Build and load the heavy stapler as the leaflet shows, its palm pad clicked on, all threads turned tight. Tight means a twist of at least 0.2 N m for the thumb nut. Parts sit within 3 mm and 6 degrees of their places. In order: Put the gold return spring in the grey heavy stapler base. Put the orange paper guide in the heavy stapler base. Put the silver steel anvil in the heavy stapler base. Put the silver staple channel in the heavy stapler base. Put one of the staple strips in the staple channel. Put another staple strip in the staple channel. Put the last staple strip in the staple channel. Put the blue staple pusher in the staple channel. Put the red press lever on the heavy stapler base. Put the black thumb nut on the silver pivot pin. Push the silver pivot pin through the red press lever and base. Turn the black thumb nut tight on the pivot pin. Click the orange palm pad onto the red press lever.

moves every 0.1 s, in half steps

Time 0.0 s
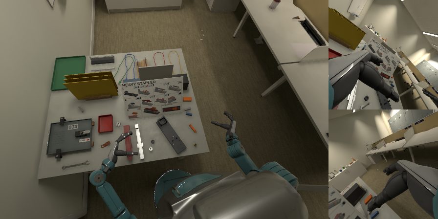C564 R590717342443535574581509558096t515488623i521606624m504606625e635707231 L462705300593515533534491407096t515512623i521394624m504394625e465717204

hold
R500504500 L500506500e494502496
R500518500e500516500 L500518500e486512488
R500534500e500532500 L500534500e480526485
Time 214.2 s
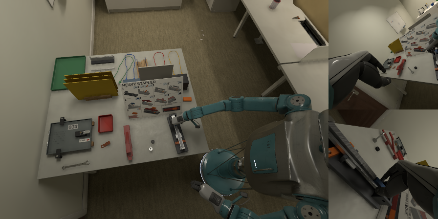C564 R526762350494597525403500475011t515528624i515565625m507543574e621716366 L537690249465591524575542449010t515471624i515436625m506457574e593720200

R500466500
R500458500
R500464500
R499476498
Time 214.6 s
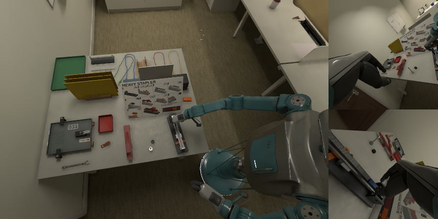C564 R526754350493597525403500475011t515528624i515565625m507543574e620715367 L537690249465591524575542449010t515471624i515436625m506457574e593720200

hold
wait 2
Rt500499500i500502500m499500501
Rt499491502i500512502m499500509
Rt499476502i499526502m498514535
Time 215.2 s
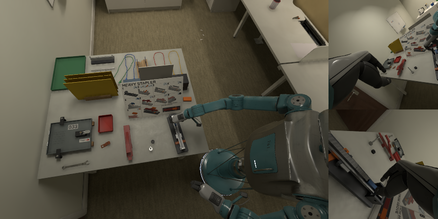C564 R526753350494597525403500475015t515526625i515568626m506543576e620714367 L537690249465591524575542449010t515471624i515436625m506457574e593720200

Rt500466499i503533499m498537547
Rt501469497i505528497m498558539
Rm500543519
Rt500491498i503507498m500527502
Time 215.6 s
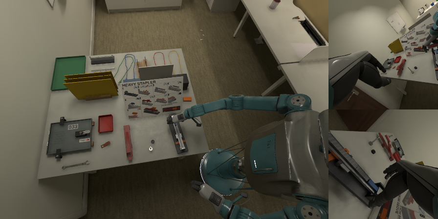C564 R526753350494597525403500475093t515491624i519604625m504593626e620714367 L537690249465591524575542449010t515471624i515436625m506457574e593720200

Rm500513499
Ri501501500
R503500501500498500500t500505501i501491501m500493500 L500508500
R506498499498498501500t500510501i500485501m500489499 L500520500
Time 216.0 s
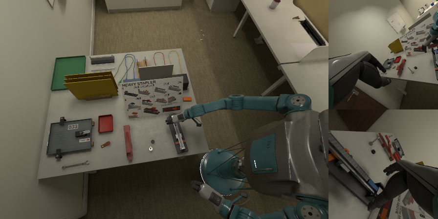C564 R526753350493597525403500474096t515489623i521604625m504604626e620714367 L537690249465591524575542449010t515471624i515436625m506457574e593720200

R513496499496496500500t500512501i500485501m500489500 L501538502
R521494498494492496500t500513500i500488500m500489500 L503558501
R527492497494490496500t500512500i500488500m500488500 L502560499
R529492496494490496500t500512500i500488500m500488500 L500548500
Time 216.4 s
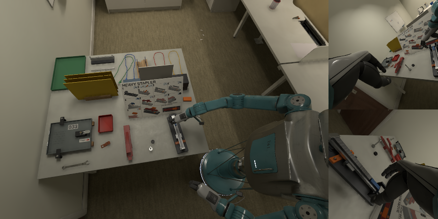C564 R530752349494598521405500469067t515505624i521585625m504588625e623715370 L537701249465591524575542449010t515471624i515436625m506457574e602727199

R530492498492490497500t500512500i500488500m500488500 L500530500
R529492496492490497500t500511500i500488500m500488500
R531492495491490495500t500510500i500495500m500489500
R531490495491490495500t500509500i500496500m500495500
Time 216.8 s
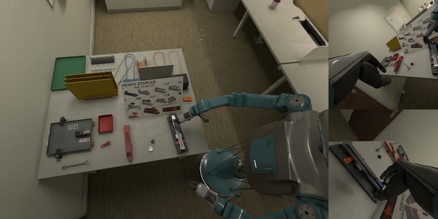C564 R537750348495599515407501462039t515518624i521571625m504573625e627717375 L537705249465591524575542449010t515471624i515436625m506457574e605729198

R529492496492490497500t500503500m500496500
R529492496492490497500t500503500
R529492496492490497500t500502499i500497499
R529492496491490495500t500502500i500499500
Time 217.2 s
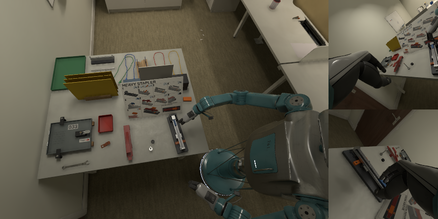C564 R543748347496599509411500455031t515523624i521569625m504569625e631717378 L537705249465591524575542449010t515471624i515436625m506457574e605729198

R531492495493490494500
R531490495494490496500
R529492496492490497500
R526492495492490497500
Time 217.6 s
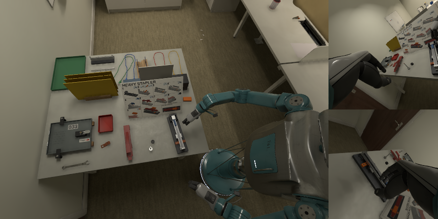C564 R549746346498600504414500448030t515524624i521569625m504569625e634718382 L537705249465591524575542449010t515471624i515436625m506457574e605729198

R523494497494492496500
R516496497495494498500
R509498501497496499500
hold
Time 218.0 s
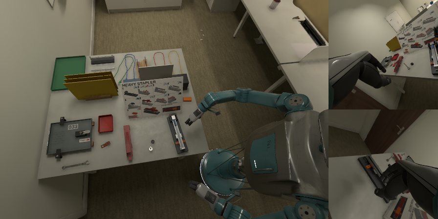C564 R553745345499600500417499444030t515524625i521569625m504569625e637718383 L537705249465591524575542449010t515471624i515436625m506457574e605729198

R500500500
hold
hold
B501502498
B504509490
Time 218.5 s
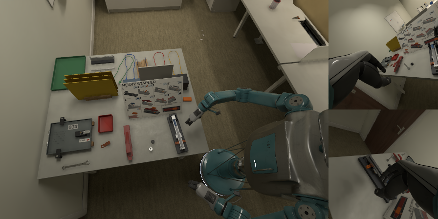C564 R553745345500600500417500445030t515524625i521569625m504569625e637718383 L536704249465591524574542448010t515471624i515436625m506457574e604729198

B509518479
B514528469
B518536460
B521543452
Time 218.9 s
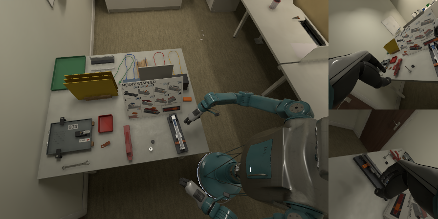C564 R551745346499600500411499454030t515524625i521569625m504569625e638718376 L524705252468591527569542441010t515471624i515436625m506457574e589729195

B525548445
B528553439
B529556436
B530557435
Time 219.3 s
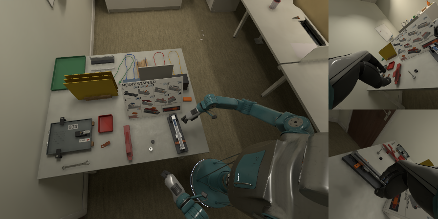C564 R547745348499600500404500472030t515524625i521569625m504569625e638718361 L503705261474591533556542429010t515471624i515436625m506457574e557729192

B530557435
B529555436
B527552440
B525547445
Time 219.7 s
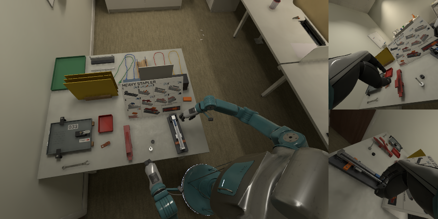C564 R544745350500600500401500489030t515524625i521569625m504569625e636718345 L485705272480591537543542420010t515471624i515436625m506457574e522729196

B521541452
B517535461
B513527470
B508517480
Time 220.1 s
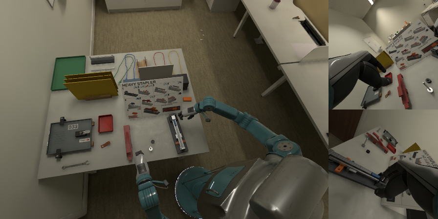C564 R542745352500600500400500502030t515524625i521569625m504569625e632718336 L473705283485591539532542415010t515471624i515436625m506457574e501729202

B504508491
B505505503
B513510514
B525519526
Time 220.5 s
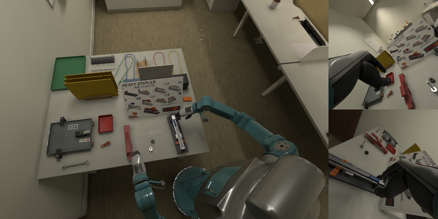C564 R535745352499600500400499500030t515524625i521569625m504569625e627718336 L468704281484591539533542416010t515471624i515436625m506457574e496729202

B535528535
B541534541
B543536543
B540534542
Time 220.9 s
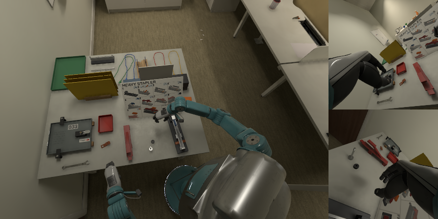C564 R495745346500600500401500487030t515524625i521569625m504569625e592718342 L438705268480591537544542421010t515471624i515436625m506457574e478729193

B535529536
B526522527
B515513516
hold
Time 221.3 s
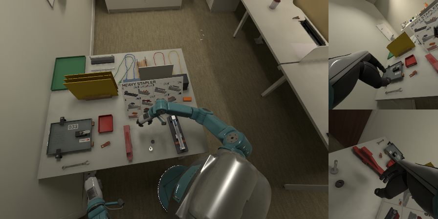C564 R474745341500600500402500480030t515524625i521569625m504569625e566718344 L422705258477591535550542424010t515471624i515436625m506457574e466729186

hold
L505498502
hold
hold
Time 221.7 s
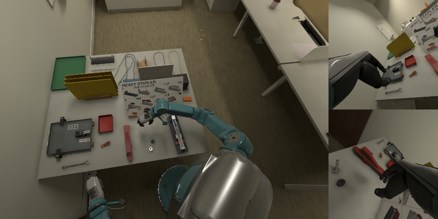C564 R475745341500600500402500480030t515524625i521569625m504569625e567718344 L423705258477591535549542424010t515471624i515436625m506457574e467729186

hold
hold
R491502493
R476504484
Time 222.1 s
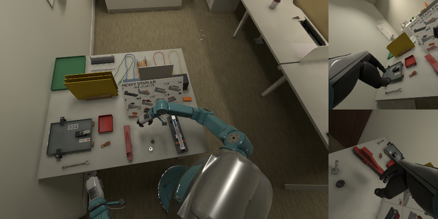C564 R474746340500600500402500480030t515524625i521569625m504569625e566718344 L423705258477591535549542424010t515471624i515436625m506457574e466729186

R457506471
R439508461
R427512453
R421512449
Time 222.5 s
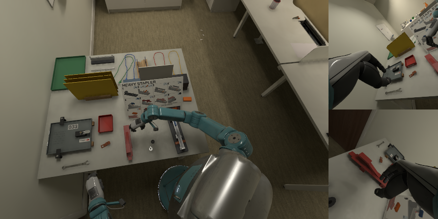C564 R460748331500600500402500480030t515524625i521569625m504569625e555718339 L423705258477591535549542424010t515471624i515436625m506457574e466729186

R421514447
R426514449
R439516459
R453518468
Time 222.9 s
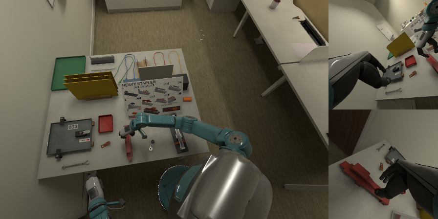C564 R446751321500600500402500480030t515524625i521569625m504569625e540715330 L423705258477591535549542424010t515471624i515436625m506457574e466729186

R472518481
R486514493
R495508498500500500500
hold
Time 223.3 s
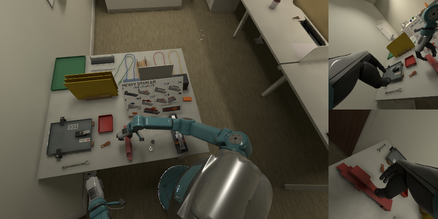C564 R443754320500600500402500480030t515524625i521569625m504569625e537714327 L423705258477591535549542424010t515471624i515436625m506457574e466729186

hold
hold
R503512497
R503526492
R502538490
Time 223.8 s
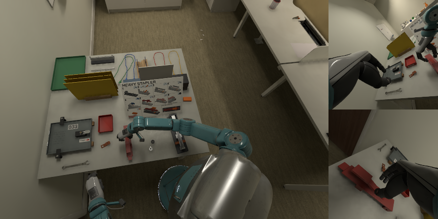C564 R443755319500600500402500480030t515524625i521569625m504569625e537716326 L423705258477591535549542424010t515471624i515436625m506457574e466729186

R501542493t500503500i500497500m500497500
R502538495t500505500i500495500m500495500
R501524497t500505500i500495500m500495500
R500512500t500505500i500494500m500495500
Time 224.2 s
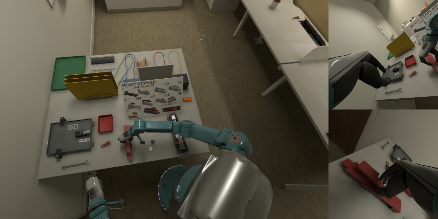C564 R443764318500600500402500480022t515528625i521565626m504565625e538718324 L423705258477591535549542424010t515471624i515436625m506457574e466729186

Rt500505500i500494500m500495500
Rt500504500i500494500m500495500
Rt499500500i500498500m500499500
Rt500506498i500496498m500498499
Rt501512496i500493497m500497498
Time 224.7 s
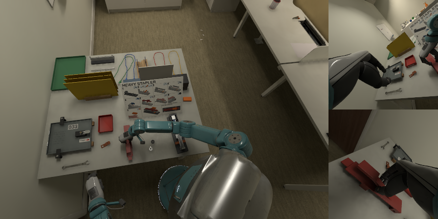C564 R443764318500600500402500480015t515531625i521560626m504561625e538718324 L423705258477591535549542424010t515471624i515436625m506457574e466729186

Rt502516495i500490497m500496498
Rt501515495i499490497
R500498500m500495498
R500488500
R505478502
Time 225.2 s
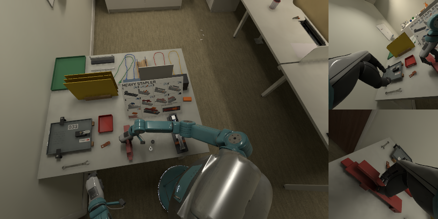C564 R444764318500600500402500480013t515532624i521560626m504561625e538718324 L423705258477591535549542424010t515471624i515436625m506457574e466729186

R519462505499500503500
R538450508
R564448512497498503500
R583454516498498505500
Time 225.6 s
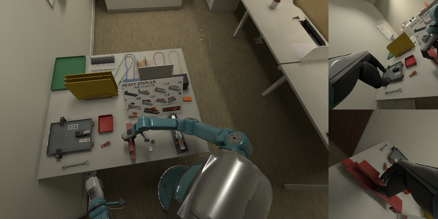C564 R449756319499600500402499480013t515532624i520560626m504561625e546720330 L423705258477591535549542424010t515471624i515436625m506457574e466729186

R597462517498498505500
R601466517498498505500
R604470518497498503500
R605474520497498503500
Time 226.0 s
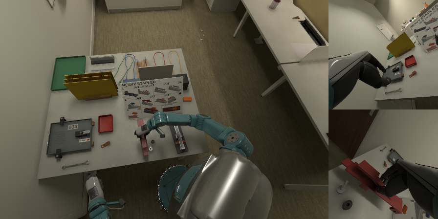C564 R473748323494600498402494479013t515532624i520560626m504561625e566724338 L423705258477591535549542424010t515471624i515436625m506457574e466729186

R605476520497498503500
R605478520498496505500
R605480520498496505500
R605482520498498505500
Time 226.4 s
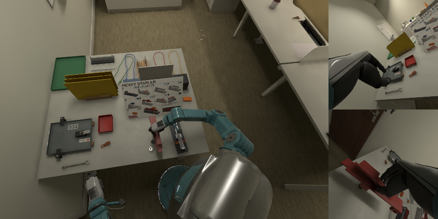C564 R492744327490599497403490477013t515532624i520560626m504561625e590721343 L423705258477591535549542424010t515471624i515436625m506457574e466729186

R605484520497498503500
R605486520497498503500
R592492517497498503500
R581498515497498503500e597408504
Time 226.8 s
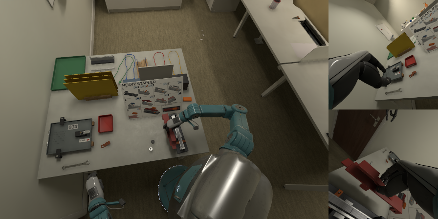C564 R517741331486599495404486476013t515532624i520560626m504561625e616708345 L423705258477591535549542424010t515471624i515436625m506457574e466729186

R571502513499500503500e583404501
R561506511499500503500
R550514509499498503500
R531516506
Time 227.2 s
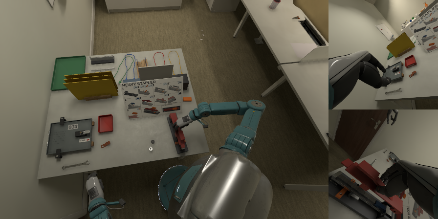C564 R530742333484598494405483475013t515532624i520560626m504561625e631693343 L423705258477591535549542424010t515471624i515436625m506457574e467729186

R512512503
R503504501
hold
hold
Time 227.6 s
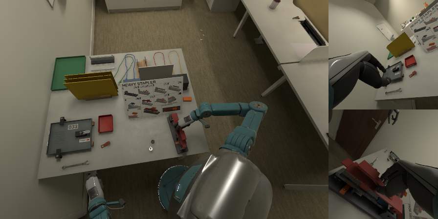C564 R532744334484598494405483475013t515532624i520560626m504561625e633693341 L423705258477591535549542424010t515471624i515436625m506457574e466729186

R500500500
R500502500498500501500
R503504501494500502500
R503506501
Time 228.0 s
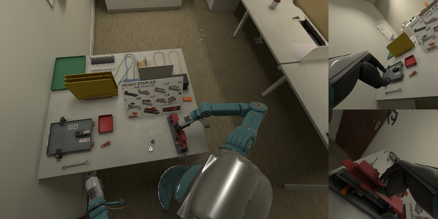C564 R532745334483598492405481475013t515532624i520560626m504561625e633693341 L423705258477591535549542424010t515471624i515436625m506457574e466729186

R502508499497498503500
R502508499
R504506500500500500500
R507502501
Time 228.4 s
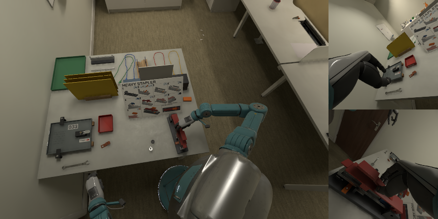C564 R532747334482598491405480475013t515532624i520560626m504561625e634694340 L423705258477591535549542424010t515471624i515436625m506457574e466729186

R507500501501500497500
R502500499501500493500
R495502498503500488500
R489502496504500485500
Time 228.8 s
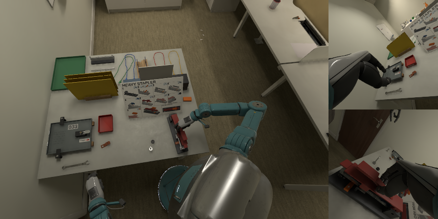C564 R533748334488599492404487474013t515532624i520560626m504561625e632693342 L423705258477591535549542424010t515471624i515436625m506457574e466729186

R488502498504500483500e466482537
R490504498504500485500e468496527
R491504499503500488500e475512513
R494506496502500495500e486518502
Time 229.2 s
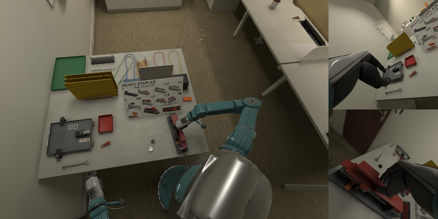C564 R531749333498600495403497474013t515532624i520560626m504561625e626692347 L423705258477591535549542424010t515471624i515436625m506457574e466729186

R497506497502500499500e493512499
R498508501e497510497
R496504506e497506499
R496504506503500501500t502514496i500489496e497504499
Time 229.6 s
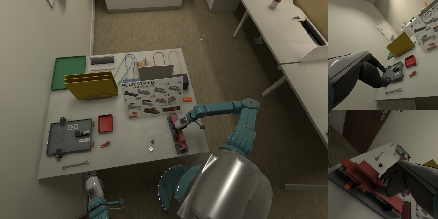C564 R530751334498600496403497474013t515532624i520560626m504561625e625695347 L423705258477591535549542424010t515471624i515436625m506457574e466729186

R498502505
R499504503
R501508502
R500506500
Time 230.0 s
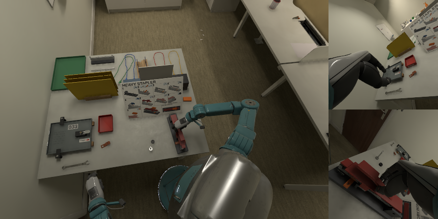C564 R530753334498600497403497474013t515532624i521560625m504560625e625696347 L423705258477591535549542424010t515471624i515436625m506457574e467729186

R500504500
R500502500
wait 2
R500502500t501510498i500493498m500497499
Rt500502500i500498500m500499500
Rt500499500i500501500m500501500
Rt500499500i500501500m500502500
Rt500498500i500502500m500502500
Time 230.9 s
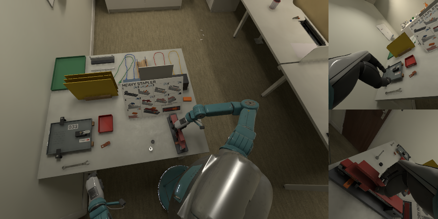C564 R530753334498600497403497474016t515530625i521561626m504561625e625696346 L423705258477591535549542424010t515471624i515436625m506457574e467729186

Rt500498500i500503500m500503500
Rt500496500i500504500m500504500
Rt500498500i500504500
hold
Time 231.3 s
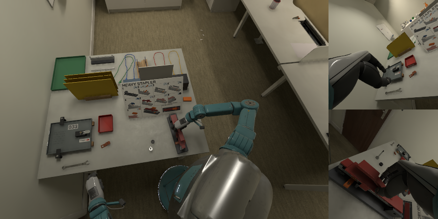C564 R530753334498600497403497474024t515527625i521566626m504566625e625696346 L423705258477591535549542424010t515471624i515436625m506457574e467729186

hold
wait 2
R500482500
R500466500
R500460500
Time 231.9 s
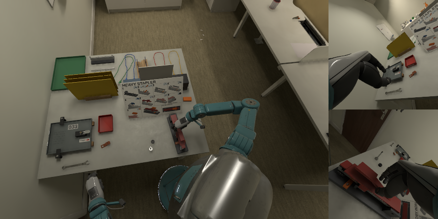C564 R530750334498600497403497474025t515527625i521566626m504566625e625694347 L423705258477591535549542424010t515471624i515436625m506457574e467729186

R500462500
R500476500
hold
hold
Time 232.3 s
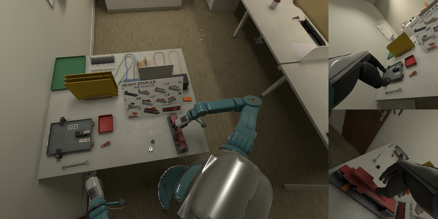C564 R530745334498600497403497474025t515527625i521566626m504566625e625690349 L423705258477591535549542424010t515471624i515436625m506457574e467729186

hold
Rt500499500i500502500
Rt500491502i499512502m501492494
Rt500477502i497525502m502479476
Rt500467499i495533498m502478460
Rt500470496i495527495m502487460
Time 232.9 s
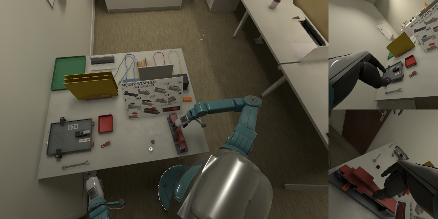C564 R530745334498600497403497474047t515507627i519591628m505546601e625690349 L423705258477591535549542424010t515471624i515436625m506457574e467729186

Rm501498477
Rm500499491
Rm500500495
hold
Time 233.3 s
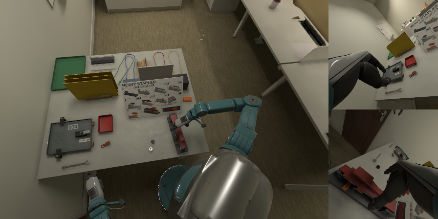C564 R530745334498600497403497474070t515488623i515602625m506543577e625690349 L423705258477591535549542424010t515471624i515436625m506457574e467729186

Ri500503499m500501497
hold
hold
hold
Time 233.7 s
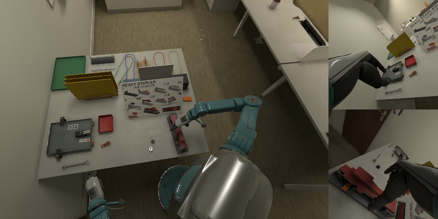C564 R530745334498600497403497474071t515488623i515604624m506544574e625690349 L423705258477591535549542424010t515471624i515436625m506457574e467729186

R497498499t501502501i500499500
R488492497500504500500t500512502i499493501
R473488492500508500500t500518502i500488501
R450486485501512497500t500515501i500491500
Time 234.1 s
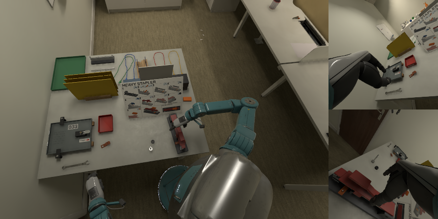C564 R526743333498600497402498478052t515501625i515593627m506544574e623694349 L423705258477591535549542424010t515471624i515436625m506457574e467729186

R429486476501518497500t500510500
R415498474502522499500t500510500i500493499
R411512471502522499500t500512500i500491500
R411526471502522499500t500511500i500490500
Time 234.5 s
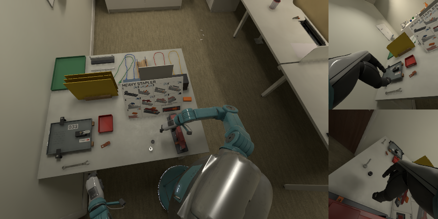C564 R510743328499600498400499491037t515512625i515585626m506544574e603714346 L423705258477591535549542424010t515471624i515436625m506457574e467729186

R414538472502522499500i500489500
R421550473502522499500t500501499i500497499
R429560476502520499500t500498500i500498500
R444564481503514501500t500499500i500498500
